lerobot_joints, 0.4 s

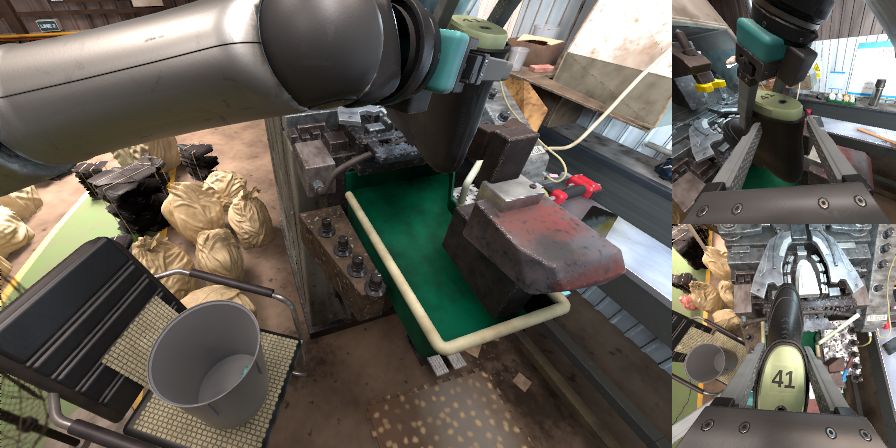R joints 111 63 -72 101 -95 103 45, 450 -301 1254, 50 -7 -86, -16 -99 -2, 55. L joints 93 7 -77 110 35 -49 -116, 381 -271 1259, 48 -85 -22, -87 -49 0, 66. Torso joints 290. Camera 90 -26 1345, 70 -23 -68, -31 -95 0
{"right_j1.pos": 110.8, "right_j2.pos": 62.5, "right_j3.pos": -71.7, "right_j4.pos": 101.2, "right_j5.pos": -95.3, "right_j6.pos": 103.1, "right_j7.pos": 45.5, "right_grip.pos": 69, "left_j1.pos": 93.4, "left_j2.pos": 6.6, "left_j3.pos": -77.5, "left_j4.pos": 110.2, "left_j5.pos": 34.9, "left_j6.pos": -49.5, "left_j7.pos": -116.2, "left_grip.pos": 82, "t1.pos": 289.5}

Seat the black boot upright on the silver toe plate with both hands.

{"right_j1.pos": 107.0, "right_j2.pos": 56.7, "right_j3.pos": -72.7, "right_j4.pos": 87.1, "right_j5.pos": -105.7, "right_j6.pos": 90.8, "right_j7.pos": 36.5, "right_grip.pos": 58, "left_j1.pos": 95.7, "left_j2.pos": 2.7, "left_j3.pos": -81.8, "left_j4.pos": 88.9, "left_j5.pos": 42.6, "left_j6.pos": -33.2, "left_j7.pos": -126.4, "left_grip.pos": 77, "t1.pos": 289.7}
